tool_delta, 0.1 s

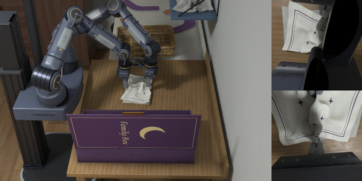R -82 1365 1805, -1 100 0, -11 0 -99, 2. L 41 1341 1782, -9 100 0, 10 1 99, 3. Base. Camera 1382, -1 61 79, 100 2 0

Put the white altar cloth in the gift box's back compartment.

R500500494500500500498 L500500500500500500501
